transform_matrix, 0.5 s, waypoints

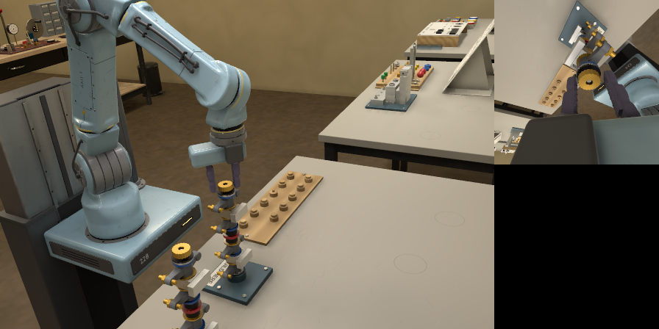R 461 -26 247, 0 0 -100, -70 -71 0, 37. Base. Camera 911 -698 666, -47 77 -43, 87 49 -9
matrix: 0.715 -0.700 0.000 0.461 -0.700 -0.715 0.003 -0.026 -0.003 -0.002 -1.000 0.247; gripper: 0.037
base: 0.000 0.000 0.000

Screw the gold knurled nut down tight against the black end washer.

matrix: 0.972 0.237 0.003 0.445 0.237 -0.972 -0.002 -0.022 0.002 0.003 -1.000 0.247
